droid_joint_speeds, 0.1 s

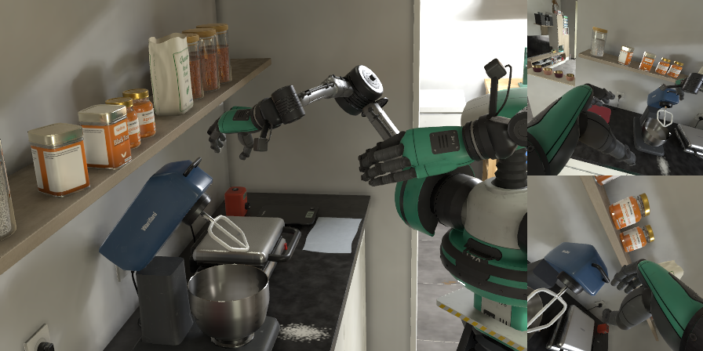R joints -8 138 29 102 75 -102 60, 409 -438 537, -17 -58 -80, 66 -67 34, 44, tips 15 18 124, 21 76 125, 4 76 125, -13 77 122, -28 79 110. L joints 89 46 -29 103 103 -80 62, 380 84 627, -13 -80 -59, -94 29 -18, 96, tips 15 12 123, 21 -106 124, 4 -106 125, -13 -107 122, -28 -104 102. Torso joints 441. Camera 1105 887 972, -48 -82 -32, -85 52 -6

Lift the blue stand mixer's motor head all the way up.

[0.03, -0.01, 0.01, 0.07, 0.02, -0.03, 0.04, 0.46, 0.000, 0.000, 0.000, 0.000, 0.000, 0.000, 0.000, 0.000, 0.000, 0.000, 0.000, 0.000, 0.000, 0.000, 0.000, 0.00, 0.01, 0.01, 0.01, 0.01, 0.00, 0.00, 0.00, 0.000, 0.000, 0.000, 0.000, 0.000, 0.000, 0.000, 0.000, 0.000, 0.000, 0.000, 0.000, 0.000, 0.000, 0.000, 0.000]
